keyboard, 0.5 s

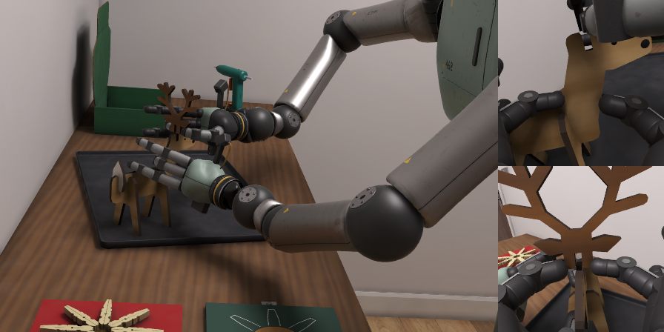R -109 372 1354, -68 -9 -73, -73 0 68, 19, tips 0 -21 130, 23 81 144, 0 16 131, -23 77 145. L -118 433 1337, -71 -7 70, 64 35 68, 29, tips 0 25 129, 23 -79 145, 0 -22 131, -23 -79 145. Base. Camera 554, 3 30 95, 100 -8 0

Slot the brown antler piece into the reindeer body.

R> f17 x15 L> x15
